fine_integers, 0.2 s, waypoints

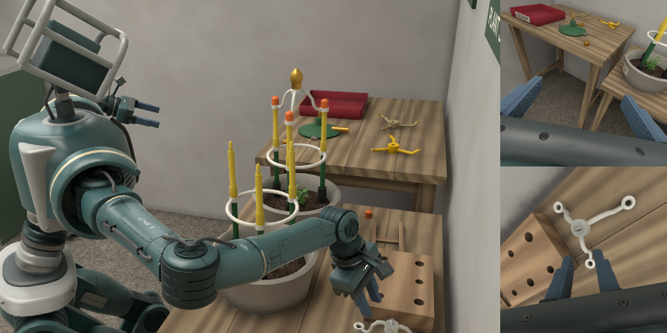R 495 -505 107, 34 -11 -93, -87 -41 -27, 29. L 319 401 265, 91 -23 -35, -28 -96 -9, 110. Base. Camera -28 -1110 776, 37 83 -42, 90 -43 -4
49505,-50511,10685,-25016,16523,-5366,2883,31937,40102,26504,24754,-4261,17342,11000,0,0,0

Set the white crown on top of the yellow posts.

50561,-50756,7886,-24958,16437,-5254,2283,31957,40085,26501,24757,-4263,17339,11000,-3,0,1
